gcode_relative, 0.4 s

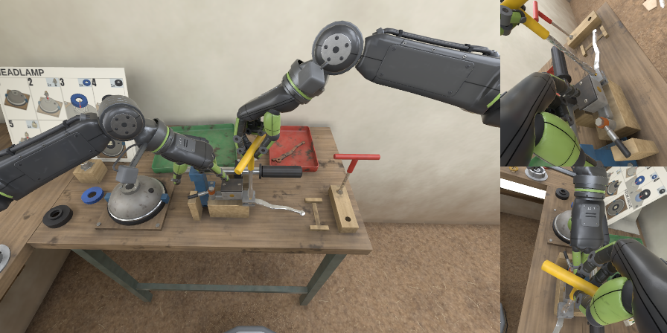R 427 -9 1041, -24 7 -97, 36 93 -2, 0, tips 15 42 121, 24 63 125, 3 52 121, -10 40 66, -22 39 59. L 453 117 929, 15 1 -99, -8 100 0, 72, tips 15 13 123, 15 -105 124, 7 -43 75, -10 -40 66, -22 -39 59. Base. Head 0 47. Camera 102 1 1353, 68 0 -73, 0 -100 0

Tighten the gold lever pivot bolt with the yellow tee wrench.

T1 G91 G1 X0.0 Y0.1 Z-5.9 A0.0 B0.0 C0.0 S0.0
T1 M100 (middle) 0.4 -2.6 -1.9
T2 G91 G1 X0.0 Y0.0 Z0.0 A0.0 B0.0 C0.0 S71.7
